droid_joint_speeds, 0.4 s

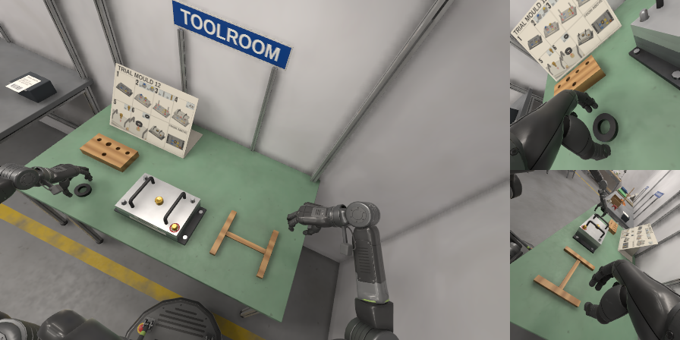R joints 88 64 -63 84 117 -93 -54, 457 -332 240, 0 0 -100, 17 99 0, 29, tips 15 25 124, 23 69 126, 6 69 125, -10 40 66, -21 39 60. L joints 87 83 -99 87 96 -39 -9, 475 513 41, 0 -1 -100, -99 17 0, 72, tips 15 -3 125, 24 -90 126, 6 -90 126, -10 -40 66, -21 -39 60. Torso joints 291. Base. Camera 127 -112 927, 60 -3 -80, 20 -96 19

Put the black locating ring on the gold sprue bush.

[0.00, 0.00, 0.00, 0.00, 0.00, 0.00, 0.00, 0.69, 0.000, 0.000, 0.000, 0.000, 0.000, 0.000, 0.000, 0.000, 0.000, 0.000, 0.000, 0.000, 0.000, 0.000, 0.000, -0.01, -0.01, 0.00, -0.01, 0.00, 0.01, 0.00, 0.25, 0.000, 0.000, 0.000, 0.000, 0.000, 0.000, 0.000, 0.000, 0.000, 0.000, 0.000, 0.000, 0.000, 0.000, 0.000, 0.000, 0.000, 0.000, 0.000]
